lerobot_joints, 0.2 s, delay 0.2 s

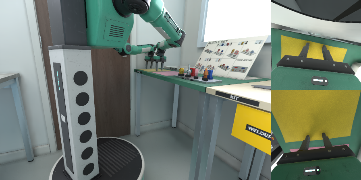R joints 71 1 -77 51 69 -84 -18, 717 41 817, 2 6 -100, 92 -40 0, 45. L joints 59 -7 6 39 -21 -92 67, 815 236 818, 9 22 -97, 91 -41 -1, 47. Torso joints 623. Base. Camera -402 -665 941, 72 65 -24, 67 -74 1
{"right_j1.pos": 70.7, "right_j2.pos": 1.0, "right_j3.pos": -77.3, "right_j4.pos": 51.2, "right_j5.pos": 68.6, "right_j6.pos": -83.5, "right_j7.pos": -17.9, "right_grip.pos": 40, "left_j1.pos": 59.1, "left_j2.pos": -6.8, "left_j3.pos": 5.5, "left_j4.pos": 38.6, "left_j5.pos": -21.4, "left_j6.pos": -92.2, "left_j7.pos": 66.6, "left_grip.pos": 43, "t1.pos": 622.5, "forward.pos": 0.0, "left.pos": 0.0, "turn_left.pos": 0.0}

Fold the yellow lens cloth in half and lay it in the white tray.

{"right_j1.pos": 70.3, "right_j2.pos": 0.7, "right_j3.pos": -77.5, "right_j4.pos": 50.6, "right_j5.pos": 67.9, "right_j6.pos": -82.8, "right_j7.pos": -17.9, "right_grip.pos": 28, "left_j1.pos": 59.2, "left_j2.pos": -6.7, "left_j3.pos": 5.5, "left_j4.pos": 37.1, "left_j5.pos": -21.3, "left_j6.pos": -90.6, "left_j7.pos": 66.8, "left_grip.pos": 27, "t1.pos": 622.2, "forward.pos": 0.0, "left.pos": 0.1, "turn_left.pos": 0.0}
